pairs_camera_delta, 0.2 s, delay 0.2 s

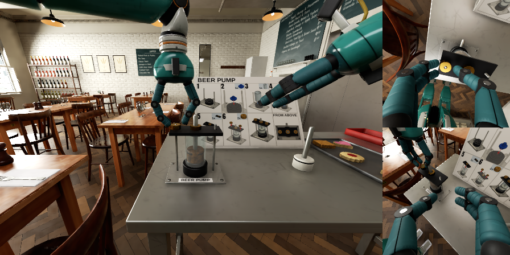R 156 -56 264, -54 40 74, 74 -20 65, 34, tips 0 -26 146, 12 24 147, -12 25 147. L -38 -21 349, 1 96 29, 98 -6 19, 26, tips 0 22 145, 12 -21 146, -12 -21 146. Base. Head 0 17. Camera 235, 0 -96 -30

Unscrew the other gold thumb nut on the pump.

R: position x=+0 y=+0 z=+0 thumb thumb_x=+0 thumb_y=+0 thumb_z=+0 index index_x=+0 index_y=+0 index_z=+0 middle middle_x=+0 middle_y=+0 middle_z=+0 | L: position x=-1 y=+1 z=-1 rotation rx=+0.2 ry=+53.2 rz=+15.8 grip=-1 thumb thumb_x=+0 thumb_y=+0 thumb_z=+0 index index_x=+0 index_y=+0 index_z=+0 middle middle_x=+0 middle_y=+1 middle_z=+0 | base forward=+0 left=+0 turn_left=+0.0
